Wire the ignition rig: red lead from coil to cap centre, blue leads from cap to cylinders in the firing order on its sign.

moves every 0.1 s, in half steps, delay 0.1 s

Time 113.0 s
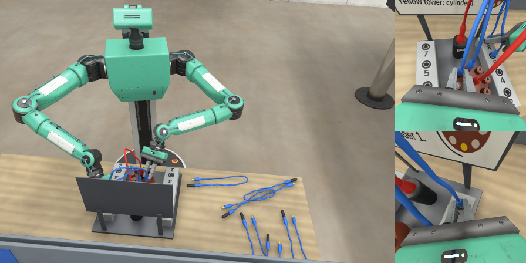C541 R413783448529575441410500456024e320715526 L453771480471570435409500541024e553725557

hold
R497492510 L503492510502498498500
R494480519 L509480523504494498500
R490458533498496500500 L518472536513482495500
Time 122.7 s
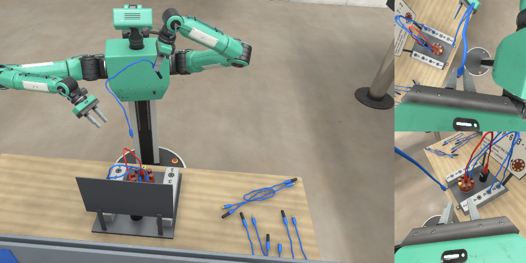C541 R404726518567567468457500410034e281700566 L462668539466594494483500599015e554664573

hold
hold
hold
L503500504
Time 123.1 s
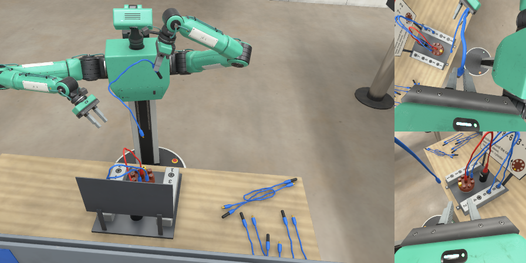C541 R404726518567567468457500410034e281700566 L462668539466594494483500599015e554664573

hold
hold
L502498504
hold
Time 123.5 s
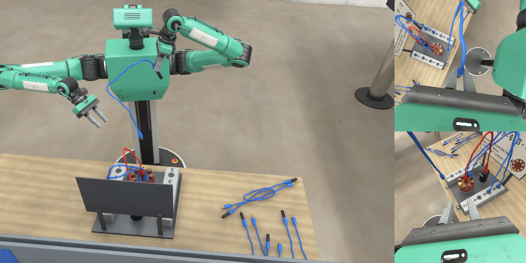C541 R404726518567567468457500410034e281700566 L462668539466594494483500599015e555664573

hold
hold
hold
hold
